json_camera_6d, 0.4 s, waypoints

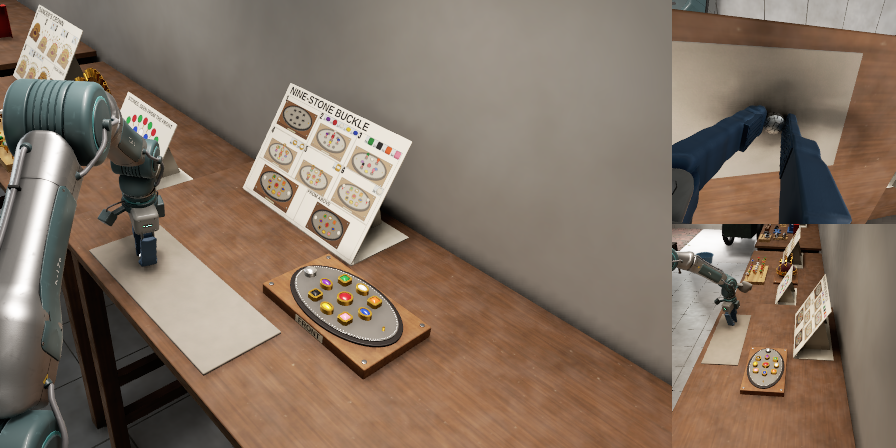R -413 58 1282, -14 74 65, -44 -64 63, 24. Base. Camera 785, 7 -84 -54
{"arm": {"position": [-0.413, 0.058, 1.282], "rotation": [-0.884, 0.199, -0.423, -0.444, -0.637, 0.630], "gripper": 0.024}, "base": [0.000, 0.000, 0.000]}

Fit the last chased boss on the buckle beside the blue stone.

{"arm": {"position": [-0.395, 0.038, 1.260], "rotation": [-0.841, 0.241, -0.485, -0.517, -0.623, 0.587], "gripper": 0.012}, "base": [0.000, 0.000, 0.000]}
